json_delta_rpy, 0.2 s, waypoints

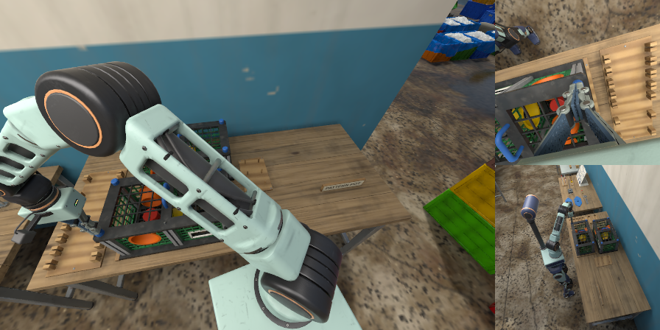R 370 473 238, 1 -1 -100, 17 99 0, 0. Base. Head -20 50. Camera -8 109 820, 60 -22 -77, -34 -94 0

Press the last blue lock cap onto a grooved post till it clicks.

{"arm": {"position": {"x": -0.2, "y": -0.4, "z": -11.7}}, "base": {"forward": 0.1, "left": -0.2, "turn_left": 0.0}}
